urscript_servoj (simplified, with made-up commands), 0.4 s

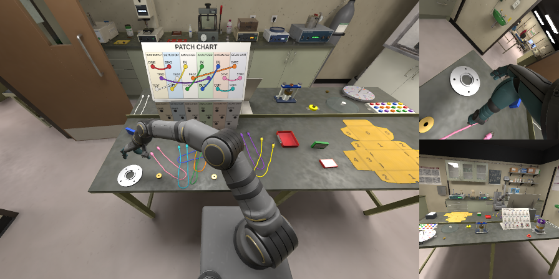R joints -31 47 31 70 4 37 -44, 373 500 133, 0 3 -100, 2 100 3, 81, tips 13 -15 101, 18 94 102, 3 94 103. Torso joints 570. Base. Head 0 50. Camera 17 161 688, 64 0 -77, 0 -100 0
servoj([-0.5466, 0.8206, 0.5407, 1.2166, 0.0676, 0.6415, -0.7659])
rq_move(0)
set_thumb([0.013, -0.015, 0.101])
set_index([0.018, 0.094, 0.102])
set_middle([0.003, 0.094, 0.103])
set_torso([0.570])
set_base([0.000, 0.000, 0.0000])
set_head([0.0014, 0.8724])

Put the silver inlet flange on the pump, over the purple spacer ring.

set_base([0.000, 0.017, -0.0001])
